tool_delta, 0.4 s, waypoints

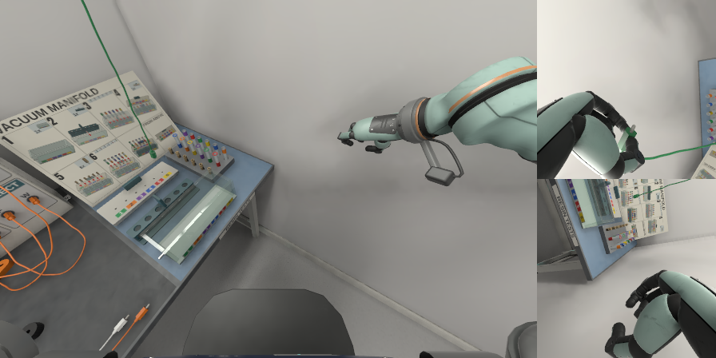R 199 266 301, 22 87 45, -90 0 44, 14, tips 14 21 91, 14 58 92, 6 36 62. L -221 -54 312, -44 76 47, -82 -12 -56, 2, tips 15 -28 90, 15 -48 91, 5 -38 53. Base. Head 0 46. Camera 1390, 0 78 62, 100 0 0

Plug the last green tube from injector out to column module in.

R500500500500500500499t500500500i500500500m500500499 L500499500500500500498t500494498i501507496m500500500 B500500500
